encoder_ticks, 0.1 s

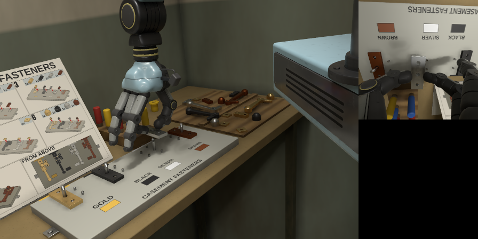R joints -47 42 1 114 10 24 -93, 436 464 77, -6 7 -100, -67 74 9, 22, tips 0 -25 158, 30 96 176, 0 20 161, -30 95 176. Torso joints 620. Base. Camera -372 403 401, 94 -1 -35, -6 -99 -11
1508,2520,2064,3348,2166,2318,987,22,0,-25,158,30,96,176,0,20,161,-30,95,176,620,0,0,2048

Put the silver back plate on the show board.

1513,2528,2072,3344,2152,2317,966,7,0,-16,154,30,95,176,0,7,155,-30,95,176,620,0,0,2048
